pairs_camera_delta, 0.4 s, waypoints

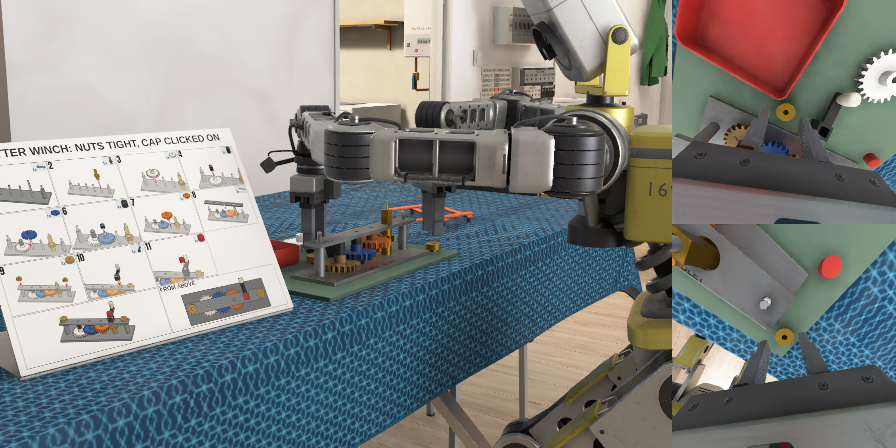R 185 6 1648, 0 98 18, -25 -17 95, 41. L -39 28 1547, 0 98 19, 36 -17 91, 41. Base. Camera 367, 0 -98 -19

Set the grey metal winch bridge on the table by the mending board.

R: position x=-36 y=-73 z=-46 rotation rx=+0.1 ry=+46.9 rz=+8.9 grip=+9 | L: position x=-3 y=-67 z=-56 rotation rx=-0.1 ry=+0.0 rz=+0.0
